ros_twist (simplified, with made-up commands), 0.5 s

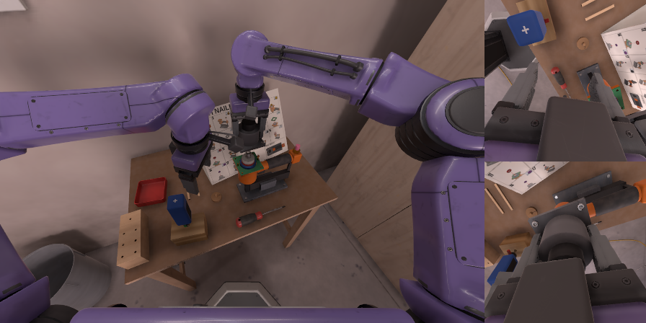R 528 -17 289, 1 0 -100, 20 -98 0, 65. L 388 111 270, 8 9 -99, 97 -23 6, 76. Base. Head 0 49. Camera 128 0 623, 66 0 -76, 0 -100 0

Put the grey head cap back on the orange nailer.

right_twist: {linear: {x: -0.024, y: -0.001, z: -0.093}, angular: {x: 0.00, y: 0.00, z: 0.00}}
right_gripper: {position: 0.055}
left_twist: {linear: {x: -0.074, y: 0.077, z: -0.022}, angular: {x: -0.16, y: 0.08, z: 0.60}}
left_gripper: {position: 0.076}
cmd_vel: {linear: {x: 0.000, y: 0.000}, angular: {z: 0.000}}
head: {pan: 0.00, tilt: 0.00}
